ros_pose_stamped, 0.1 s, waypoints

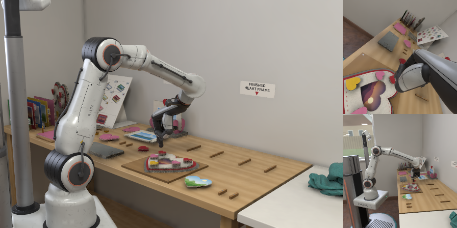R 490 282 849, 0 3 -100, -33 94 3, 0, tips 44 78 121, 23 78 180, 8 63 115, -15 57 108, -39 58 111. Base. Camera -134 -1130 1310, 41 89 -21, 91 -42 1
pose: {position: {x: 0.4900, y: 0.2824, z: 0.8492}, orientation: {x: -0.169, y: 0.986, z: 0.015, w: 0.003}}
gripper: {position: 0.0000}
thumb: {thumb_x: 0.0443, thumb_y: 0.0784, thumb_z: 0.1209}
index: {index_x: 0.0232, index_y: 0.0775, index_z: 0.1796}
middle: {middle_x: 0.0084, middle_y: 0.0634, middle_z: 0.1154}
ring: {ring_x: -0.0145, ring_y: 0.0574, ring_z: 0.1084}
little: {little_x: -0.0391, little_y: 0.0576, little_z: 0.1112}
base: {forward: 0.0000, left: 0.0000, turn_left: 0.000}

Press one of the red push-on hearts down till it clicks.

pose: {position: {x: 0.4898, y: 0.2827, z: 0.8493}, orientation: {x: -0.168, y: 0.986, z: 0.016, w: 0.002}}
thumb: {thumb_x: 0.0325, thumb_y: 0.0653, thumb_z: 0.1175}
index: {index_x: 0.0238, index_y: 0.0750, index_z: 0.1790}
middle: {middle_x: 0.0087, middle_y: 0.0616, middle_z: 0.1069}
ring: {ring_x: -0.0138, ring_y: 0.0568, ring_z: 0.0953}
little: {little_x: -0.0323, little_y: 0.0538, little_z: 0.0897}
base: {forward: -0.0001, left: 0.0003, turn_left: 0.000}
